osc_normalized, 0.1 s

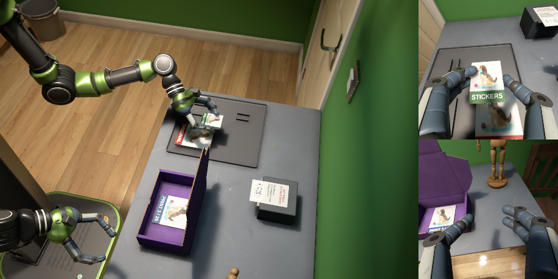R 475 -197 176, 84 -6 -54, -7 -100 0, 48, tips 0 -33 145, 12 32 147, -12 32 147. L 635 317 110, 79 1 -62, -10 -99 -13, 45, tips 0 32 145, 12 -26 146, -12 -35 147. Base. Camera 801 -461 1062, -13 58 -80, 98 22 0

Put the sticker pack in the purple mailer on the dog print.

[0.000, 0.000, 0.000, 0.000, 0.000, 0.000, 0.25, 0.000, 0.000, 0.000, 0.000, 0.000, 0.000, 0.000, 0.000, 0.000, -0.068, -0.145, 0.009, 0.000, 0.000, 0.000, 0.52, 0.000, 0.006, 0.000, 0.000, 0.000, 0.000, 0.000, 0.000, 0.000, 0.000, 0.000, 0.000]
